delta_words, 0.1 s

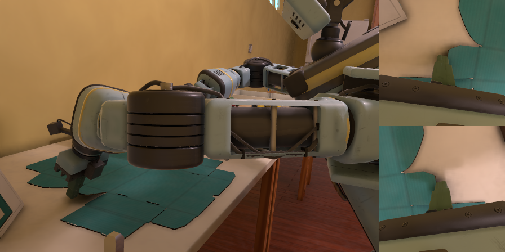R -72 329 1123, -42 90 10, 36 6 93, 0. L -245 329 746, -34 90 27, 49 -7 87, 0. Base. Camera 1135, 1 21 98, 100 -6 0

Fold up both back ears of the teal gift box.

R left 3 up 15 near 9 tipnear 4 tipleft 1 L right 4 up 14 away 9 tipaway 3 tipright 2 open 1 B500500500
